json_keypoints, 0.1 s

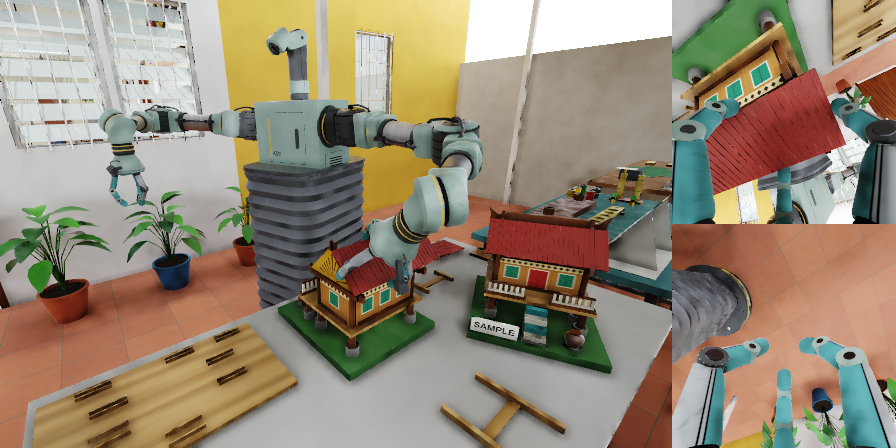R 433 -377 261, 0 0 -100, 19 -98 0, 40, tips 0 -28 146, 24 14 147, -25 14 146. L 382 463 231, -27 -65 -71, 94 -34 -5, 113, tips 0 66 147, 55 -31 147, -57 -33 147. Base. Camera 912 759 530, -77 -54 -33, -57 82 -2
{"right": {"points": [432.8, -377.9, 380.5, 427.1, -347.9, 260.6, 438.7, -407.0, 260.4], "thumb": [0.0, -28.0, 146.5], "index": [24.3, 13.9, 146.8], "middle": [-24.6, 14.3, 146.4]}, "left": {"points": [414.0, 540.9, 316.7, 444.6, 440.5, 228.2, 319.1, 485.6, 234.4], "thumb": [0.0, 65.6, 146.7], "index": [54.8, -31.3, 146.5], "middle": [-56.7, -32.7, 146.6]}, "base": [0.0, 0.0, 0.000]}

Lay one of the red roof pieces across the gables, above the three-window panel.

{"right": {"points": [432.7, -378.2, 380.5, 427.0, -347.8, 260.6, 438.7, -407.3, 260.4], "thumb": [0.0, -28.3, 147.2], "index": [24.6, 14.1, 146.9], "middle": [-24.9, 13.8, 147.0]}, "left": {"points": [413.7, 539.0, 314.3, 437.1, 441.0, 226.1, 325.8, 481.0, 231.7], "thumb": [0.0, 64.2, 146.8], "index": [44.7, -29.0, 147.3], "middle": [-47.0, -29.9, 147.6]}}
